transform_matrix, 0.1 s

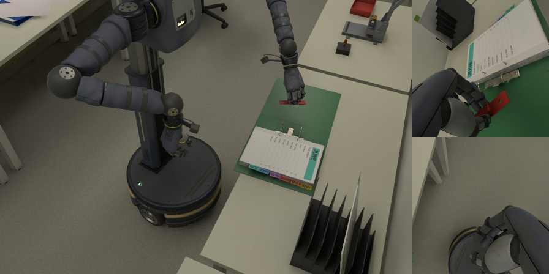R 353 -331 961, 13 60 -79, -17 -77 -62, 13, tips 15 33 124, 21 61 126, 4 61 126, -13 62 122, -27 63 109. L 518 203 865, 20 7 -98, -55 83 -5, 10, tips 14 -32 124, 21 -57 126, 4 -57 126, -12 -53 122, -27 -53 110. Base. Camera 908 -1050 1990, -38 57 -73, 84 55 0
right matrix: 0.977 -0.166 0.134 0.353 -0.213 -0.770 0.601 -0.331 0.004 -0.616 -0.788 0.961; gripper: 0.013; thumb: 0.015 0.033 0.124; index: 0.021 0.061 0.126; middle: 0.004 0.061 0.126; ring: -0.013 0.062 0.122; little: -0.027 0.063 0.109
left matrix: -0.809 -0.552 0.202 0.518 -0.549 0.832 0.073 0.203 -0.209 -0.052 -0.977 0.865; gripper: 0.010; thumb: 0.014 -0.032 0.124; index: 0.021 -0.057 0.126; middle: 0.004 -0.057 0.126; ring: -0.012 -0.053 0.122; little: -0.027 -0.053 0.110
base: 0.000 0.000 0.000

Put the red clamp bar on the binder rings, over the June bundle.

right matrix: 0.977 -0.166 0.134 0.354 -0.213 -0.770 0.602 -0.331 0.004 -0.616 -0.787 0.961; index: 0.021 0.060 0.125; ring: -0.013 0.061 0.122; little: -0.028 0.063 0.109
left matrix: -0.892 -0.399 0.212 0.538 -0.401 0.915 0.036 0.150 -0.208 -0.053 -0.977 0.856; gripper: 0.000; thumb: 0.015 -0.043 0.121; index: 0.021 -0.050 0.124; middle: 0.004 -0.054 0.124; ring: -0.012 -0.051 0.122
